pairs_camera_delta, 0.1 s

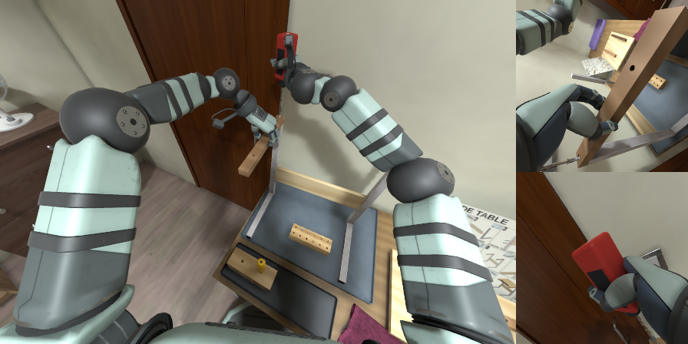R 52 -332 517, -70 -45 55, 71 -55 44, 6, tips 17 28 100, 18 50 102, 4 43 101, -10 50 101. L 26 -101 552, 13 44 89, -91 -30 28, 23, tips 12 -19 104, 21 -54 105, 6 -54 105, -8 -36 47. Base. Head 6 48. Camera 823, 0 -67 -74

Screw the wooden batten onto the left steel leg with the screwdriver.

R: position x=-1 y=+3 z=+6 rotation rx=-0.4 ry=+0.1 rz=+0.4 grip=-6 thumb thumb_x=+4 thumb_y=+35 thumb_z=-20 index index_x=-2 index_y=-21 index_z=-9 middle middle_x=-1 middle_y=-4 middle_z=-2 ring ring_x=+1 ring_y=-5 ring_z=-1 | L: position x=+0 y=+0 z=+0 rotation rx=-0.1 ry=+0.1 rz=+0.2 grip=-15 thumb thumb_x=+6 thumb_y=-47 thumb_z=-28 index index_x=-6 index_y=+25 index_z=-13 middle middle_x=-2 middle_y=+24 middle_z=-14 ring ring_x=+0 ring_y=+0 ring_z=+0 | base forward=+0 left=+0 turn_left=+0.0
